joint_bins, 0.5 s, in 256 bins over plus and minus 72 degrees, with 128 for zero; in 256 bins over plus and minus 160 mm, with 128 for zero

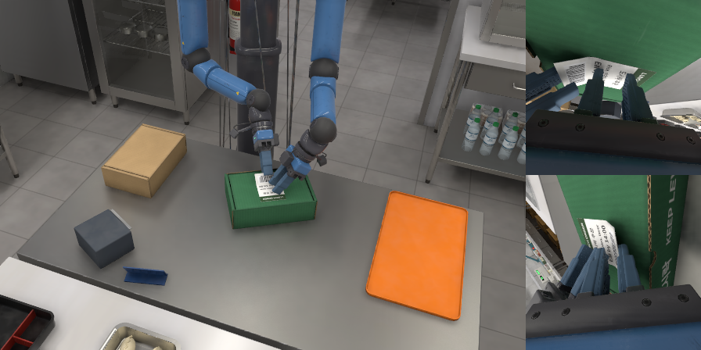R joints -40 -8 102 -28 -55 -50, 476 3 101, 72 10 -68, -68 -9 -73, 16. L joints -8 12 83 33 -83 -70, 535 26 97, 12 -57 -81, 98 20 1, 28. Torso joints 816. Base. Camera 1646 -105 1111, -75 6 -66, 5 100 3

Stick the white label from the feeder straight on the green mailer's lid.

129 120 152 138 105 118 44 127 124 140 127 121 133 76 128 128 128 128
